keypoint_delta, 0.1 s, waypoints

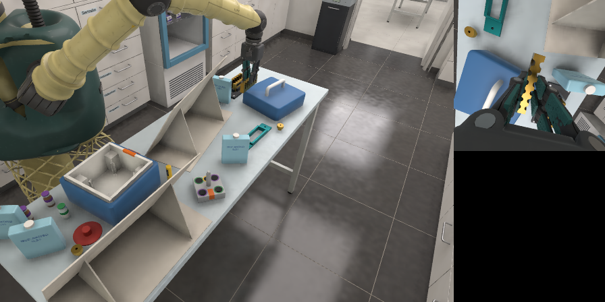R 124 609 1171, 0 100 0, -84 0 54, 18. Base. Camera 1589, 3 67 75, 100 -4 0

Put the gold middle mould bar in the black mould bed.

R480492630486499511517499493 B500500499
